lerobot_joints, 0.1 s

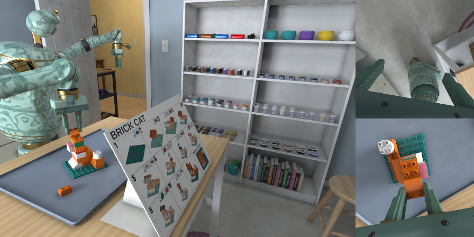R joints 126 100 -103 121 -134 127 36, 348 -483 142, -1 -1 -100, -87 -49 1, 30. L joints 139 61 -106 99 157 -130 98, 479 352 274, -1 0 -100, 23 -97 -1, 110. Torso joints 234. Base. Camera 568 -1284 462, 20 92 -34, 98 -20 2
{"right_j1.pos": 125.8, "right_j2.pos": 100.4, "right_j3.pos": -102.6, "right_j4.pos": 120.6, "right_j5.pos": -133.7, "right_j6.pos": 126.8, "right_j7.pos": 36.2, "right_grip.pos": 28, "left_j1.pos": 139.0, "left_j2.pos": 61.1, "left_j3.pos": -106.2, "left_j4.pos": 99.5, "left_j5.pos": 156.9, "left_j6.pos": -130.1, "left_j7.pos": 98.4, "left_grip.pos": 100, "t1.pos": 234.1, "forward.pos": 0.0, "left.pos": 0.0, "turn_left.pos": 0.0}

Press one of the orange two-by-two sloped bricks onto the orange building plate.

{"right_j1.pos": 125.4, "right_j2.pos": 100.6, "right_j3.pos": -103.6, "right_j4.pos": 120.4, "right_j5.pos": -133.2, "right_j6.pos": 124.8, "right_j7.pos": 37.0, "right_grip.pos": 0, "left_j1.pos": 138.9, "left_j2.pos": 60.9, "left_j3.pos": -106.2, "left_j4.pos": 99.4, "left_j5.pos": 156.9, "left_j6.pos": -130.1, "left_j7.pos": 98.4, "left_grip.pos": 100, "t1.pos": 234.0, "forward.pos": 0.0, "left.pos": 0.0, "turn_left.pos": 0.0}
